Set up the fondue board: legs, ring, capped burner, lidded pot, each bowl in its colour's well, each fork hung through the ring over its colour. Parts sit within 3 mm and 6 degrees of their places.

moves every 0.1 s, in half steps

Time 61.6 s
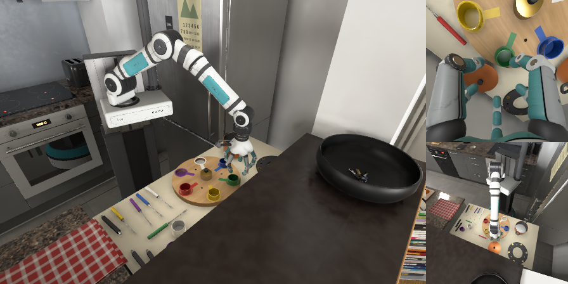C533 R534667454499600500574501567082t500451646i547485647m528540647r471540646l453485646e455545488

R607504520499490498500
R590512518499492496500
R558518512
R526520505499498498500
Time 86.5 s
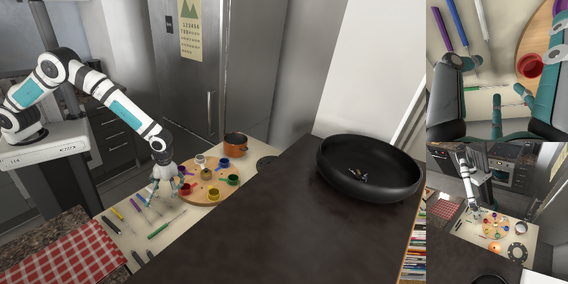C533 R453679426500600500594500467074t500448647i613464629m525534647r476533646l387464629e374553441

R490502433499568498500t500511500m493491500r507491500
R489502431499568498500t500511500m493491500r507491500
R487502432499570498500t500511500m497496500r503496500
R487504432499570498500t500511500m497495500r503496500
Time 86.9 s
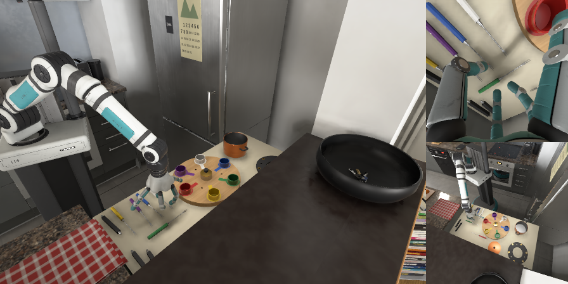C533 R451680410501600500564499423048t500462647i613464629m517524647r483523647l387464629e374554434

R489506431499568498500t500511500
R489506431499568498500t500502499i499500501m498497499r502497499
R487506432499570498500t500509496i496501504m493491496r506491496l503501503
R487506432498570497500t500502500i500499500m499500500r500499500l500499500
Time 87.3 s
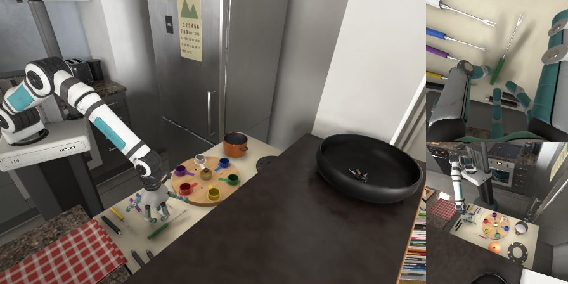C533 R449682395501600499516499401035t500471645i612464630m514519646r486520646l388464629e373557426

R489508431498570497500t500503499i499500500m498498499r501498499l500500501
R489512431499568496500t500509497i498501501m496494497r504494497l504501503
R489514431499568496500t500500501i501500499m502503501r498503501l500500499
R487516432499568496500t500500501i501500499m501500500r500500501l499500499
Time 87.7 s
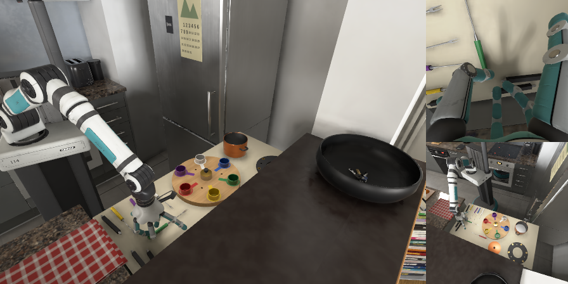C533 R447685379503600498463499407024t500479644i610464631m511516644r489515644l392465634e372562419

R488520437499564496500t500495503i502499498m504506503r496506503l493498494
R491522444499556498500
R494522462499538498500m502503501r498503501l497499497
R495520479500522500500
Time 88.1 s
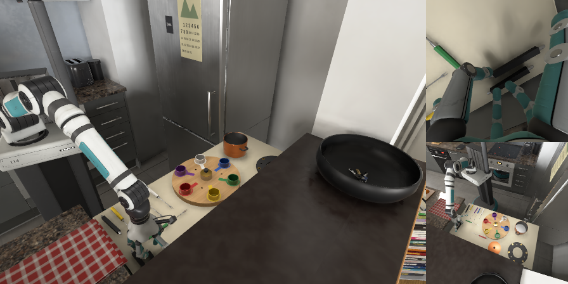C533 R446690367503600496429500429035t500474646i612463629m515521647r485521647l387463629e373568413

R494510492500510500500
hold
hold
R498498501
